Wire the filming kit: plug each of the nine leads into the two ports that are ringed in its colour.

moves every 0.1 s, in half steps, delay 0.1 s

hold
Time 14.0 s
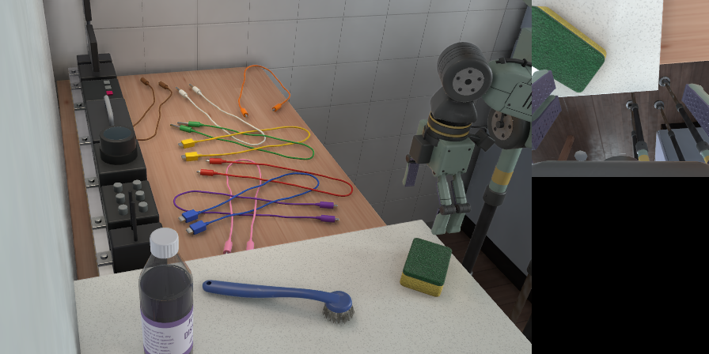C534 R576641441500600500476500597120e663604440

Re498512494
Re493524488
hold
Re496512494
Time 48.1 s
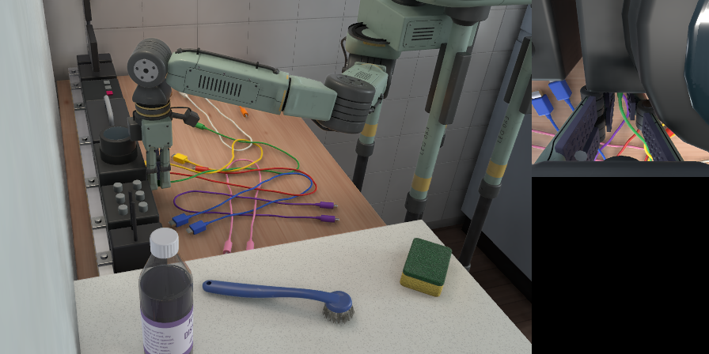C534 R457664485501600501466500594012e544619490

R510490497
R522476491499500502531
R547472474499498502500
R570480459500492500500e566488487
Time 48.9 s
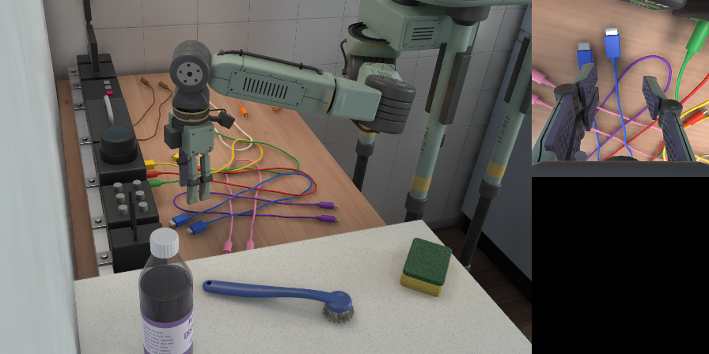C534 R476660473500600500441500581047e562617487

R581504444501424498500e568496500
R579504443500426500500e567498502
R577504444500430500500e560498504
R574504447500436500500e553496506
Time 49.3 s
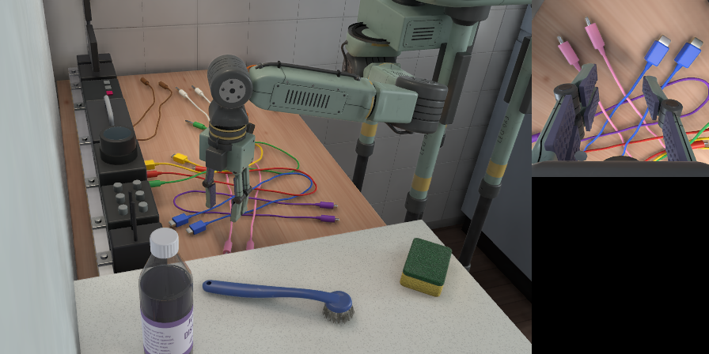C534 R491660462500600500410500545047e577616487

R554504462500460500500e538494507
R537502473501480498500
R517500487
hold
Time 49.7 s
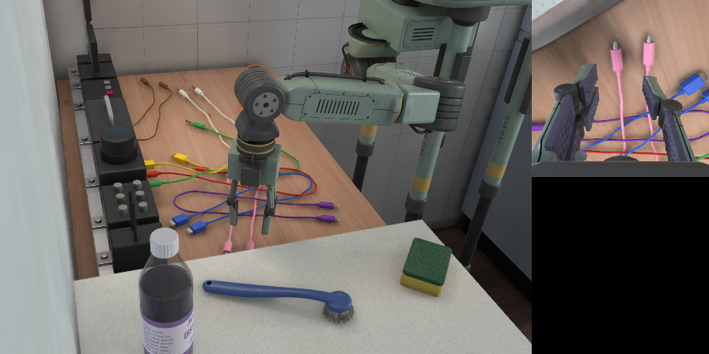C534 R504661453500600500401500513047e586615488

hold
R499514502500496500484
R502530501499490502500
R502546501500486500500
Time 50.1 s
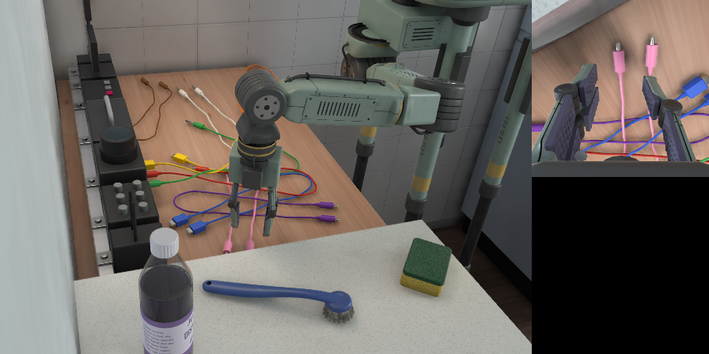C534 R504662453500600500401500512047e586616488

R500552500500486500500
R497544501
R500528500
R500514500
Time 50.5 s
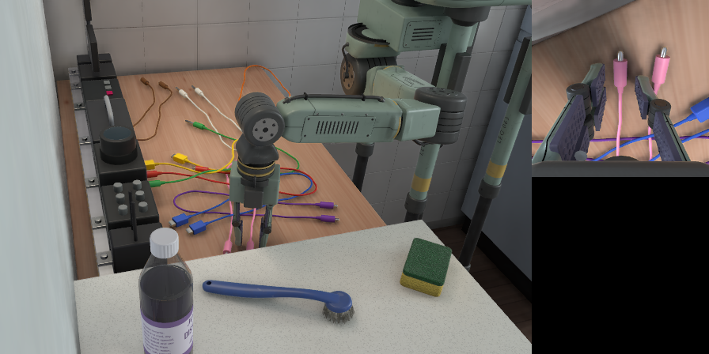C534 R504671453500600500400500503031e587621487

R500504500500498500500
hold
R500500500500500500469
hold
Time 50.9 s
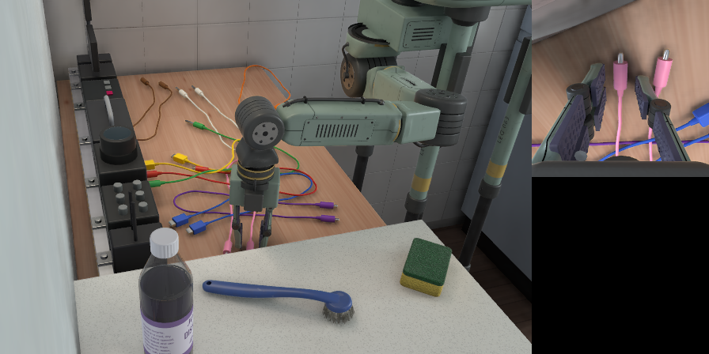C534 R504673453500600500400500502031e588622487

hold
hold
hold
hold
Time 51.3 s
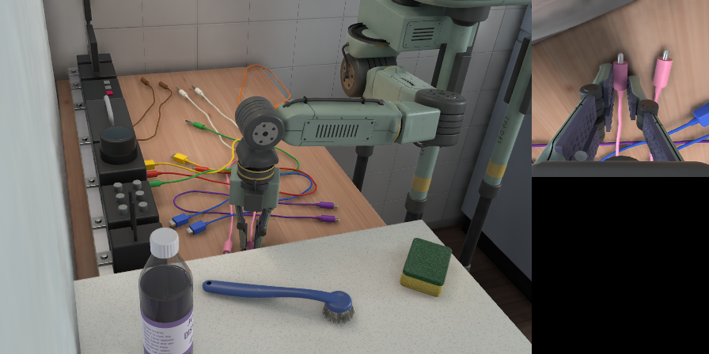C534 R504673453500600500400500503013e588622487

hold
hold
hold
hold
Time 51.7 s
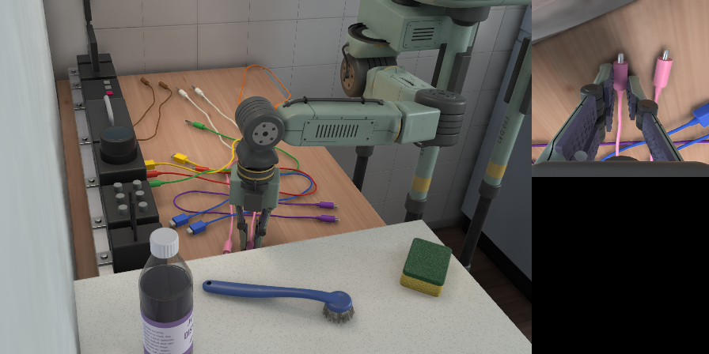C534 R504673453500600500400500503013e588622487

R499482502e499482504
R497462508
R489444519498502499500
R477438536500508500500
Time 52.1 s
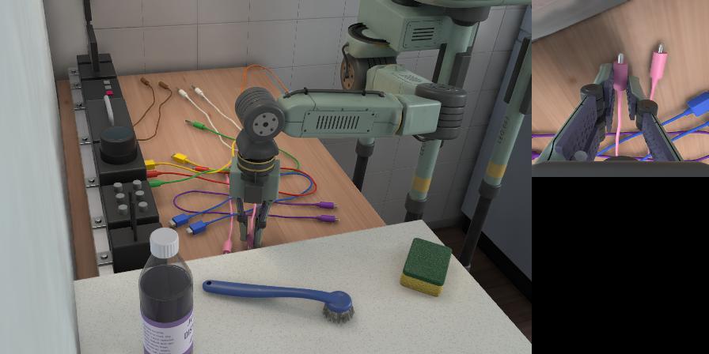C534 R504668454500600500400500503012e587619487

R461448558500518500500
R452470576500526500500e470480500
R446488587501532498500e466488499
R443496590500536500500e460492499
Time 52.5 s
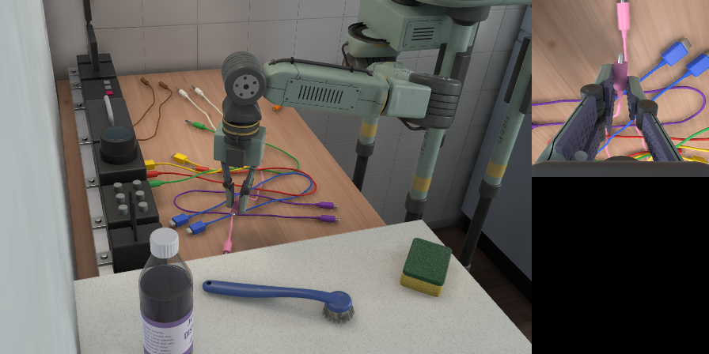C534 R495659467500600499401500517012e583614488

R444500588502536501500e456498497
R444500588502536501500e452498498
R443500590502536501500e448500499
R443502590500536500500e438500502
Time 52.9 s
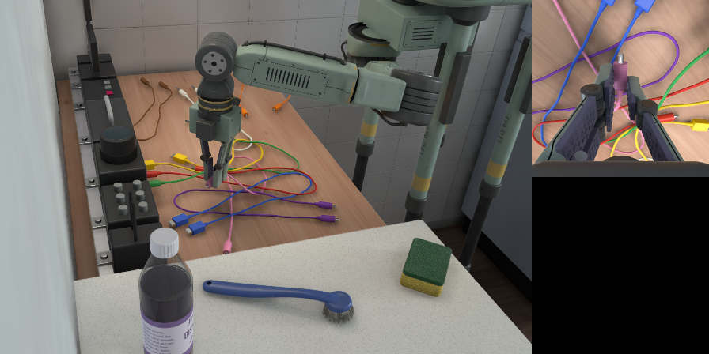C534 R485659484500600500408500540012e574612487

R441500590500538500500e437500503
R443500590500536500500e434498507
R444500588502536501500e431500510
R443500590502536501500e430500513
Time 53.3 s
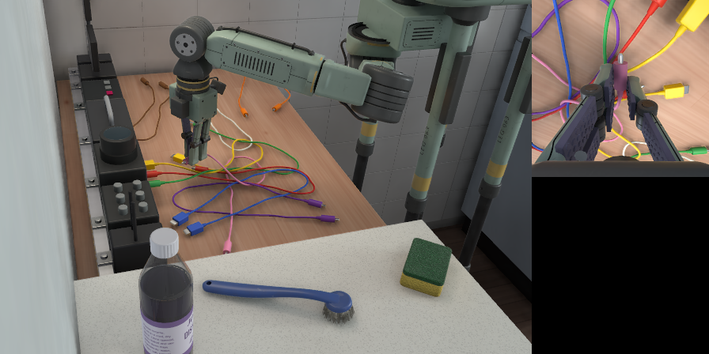C534 R473659503500600499422501563012e560612488

R440500591502538501500e424500518
R444500588500536500500e424500522
R443500590500536500500e421502527
R443500590499536502500e421502532
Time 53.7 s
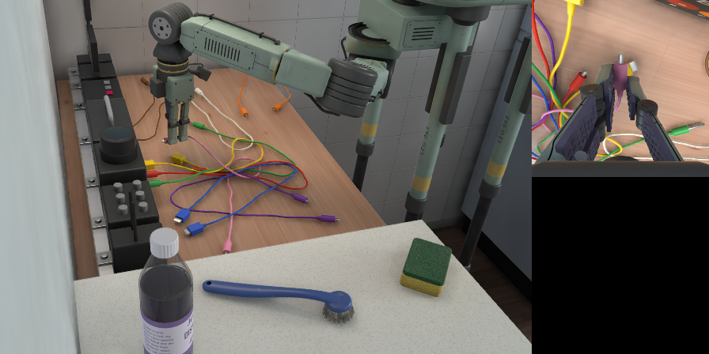C534 R459659524501600500444501583012e544612492

R440500591501532503500e422502536
R442502586502526501500e425502539
R444510582502518501500e425504544
R448518571499510502500
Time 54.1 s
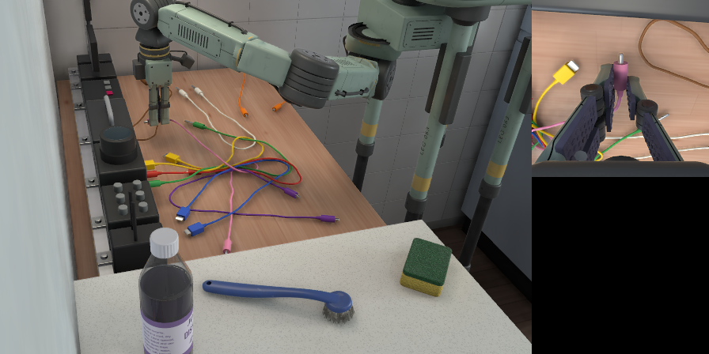C534 R447659543501600500464500593012e527612500

R461524544
R476524521
R488516504
hold
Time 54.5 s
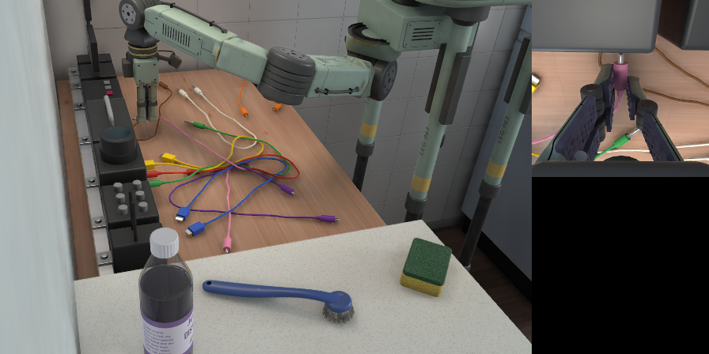C534 R439664551500600499466501594012e517614506

hold
hold
hold
hold
R497498497
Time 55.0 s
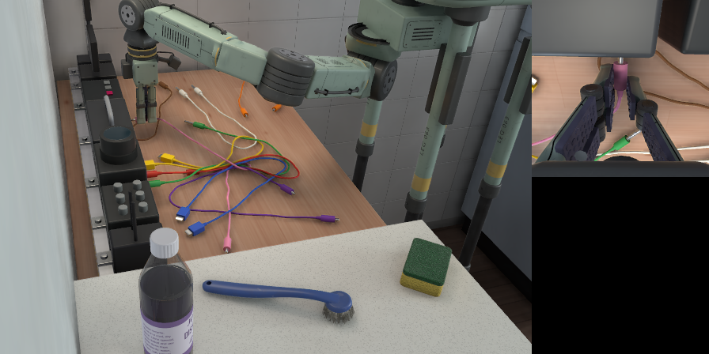C534 R439664551500600500466500594012e517615506

R494498494501498498500
R492498493
R491500495
R489500496
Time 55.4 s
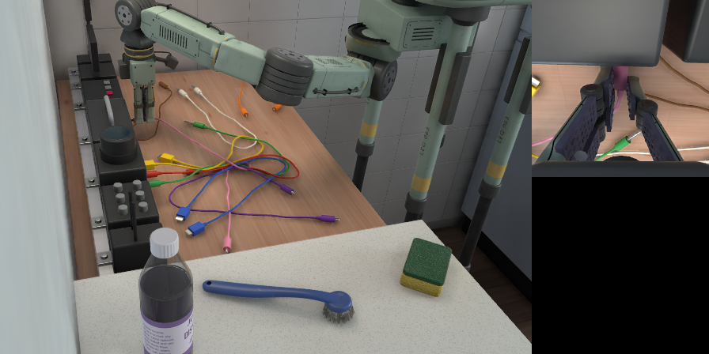C534 R438664550501600500465500594012e516615507

R489500496
R489500496499500502500
R489500496
R487502493499500504500
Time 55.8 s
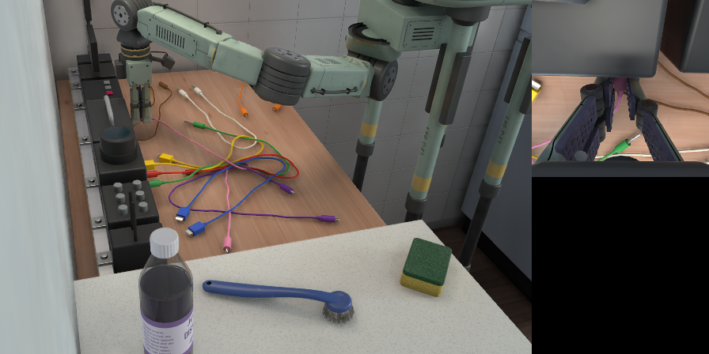C534 R436664550501600500466500594012e515615508

R484500492
R482500490498498506500
R481500489
R481500489497500508500
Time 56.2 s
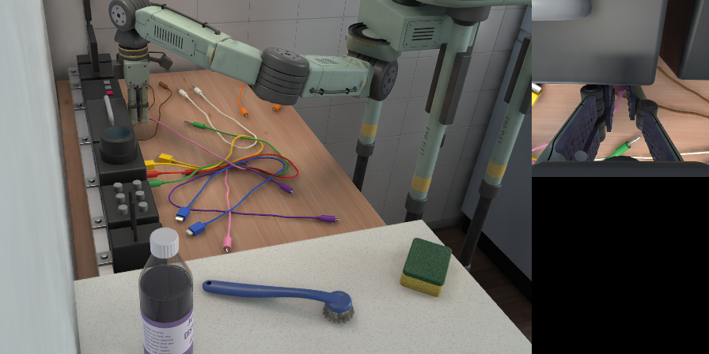C534 R435664549500600500466500594012e514616508

R477500486
R474500484497498509500e502492501
R470500483
R466500482
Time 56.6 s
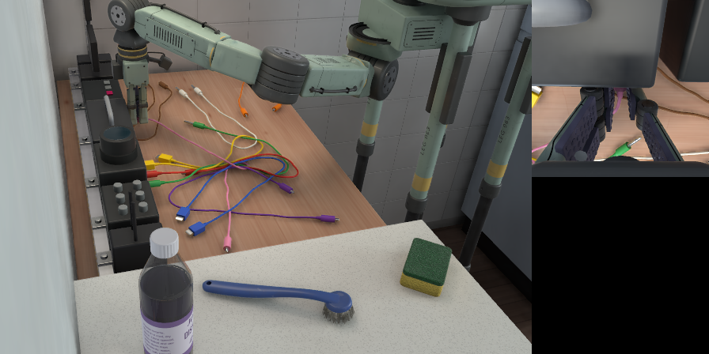C534 R435664549500600500466500594012e514616509

R498504499500500500500
hold
hold
hold
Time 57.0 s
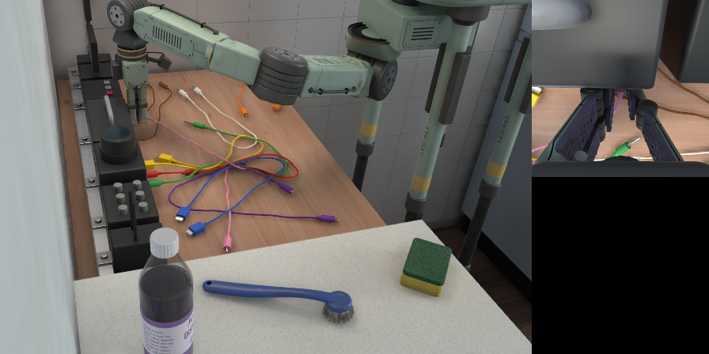C534 R435664549501600500466500594012e514615508

hold
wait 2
R501504498
hold
hold
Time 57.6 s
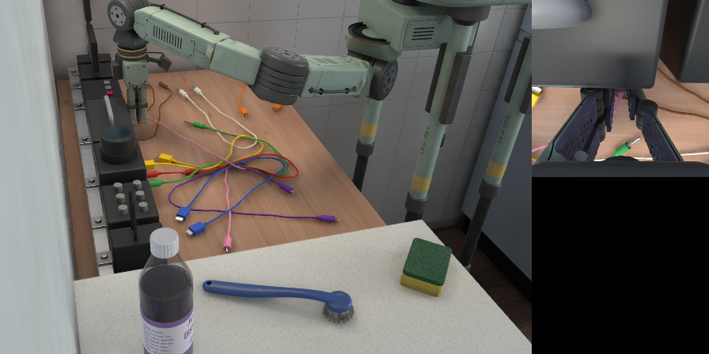C534 R435664549501600500466500594012e514616508

R500500500
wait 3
R500502500500500500510
R503500499500500500535
R510488497
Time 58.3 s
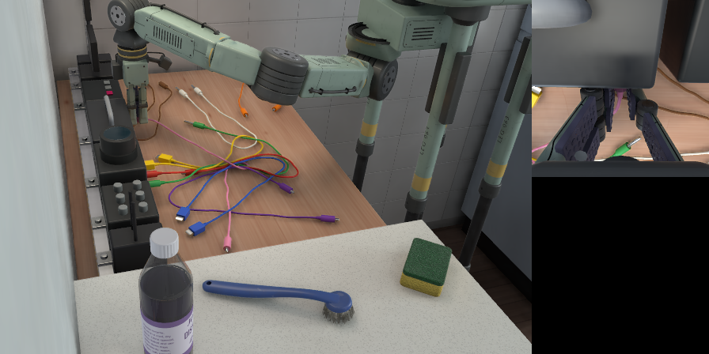C534 R435664549500600500466500594013e514616508

R521472495
R545470480500504500500
R567478460500514500500
R570492440502538501500e573502449
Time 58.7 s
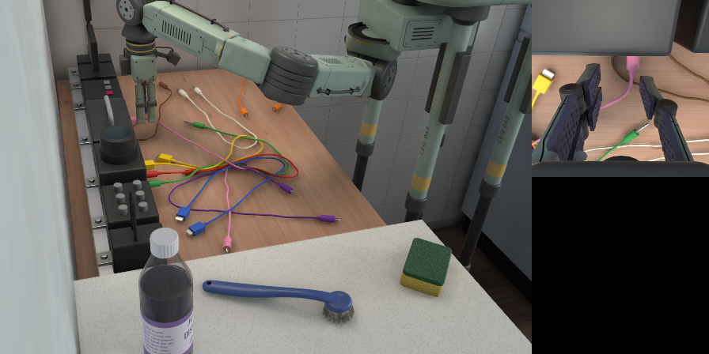C534 R441659546500600499468501595045e518614505

R564502425502562501500e575514450
R553508415501574498500e568522456
R542510415499572497500
R527508435501548498500
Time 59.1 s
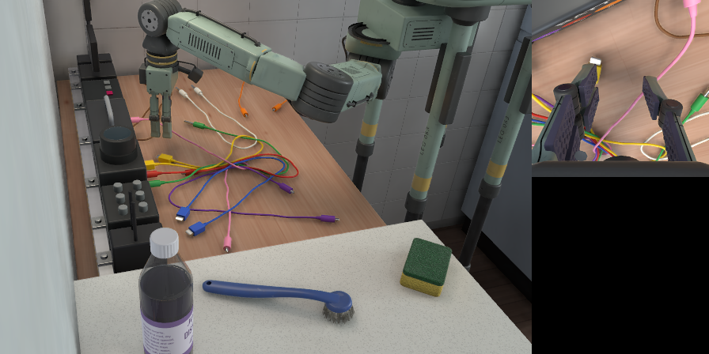C534 R454660530500600500512500599048e534616495

R517506457500526500500e530500487
R508504477e518488496
hold
hold
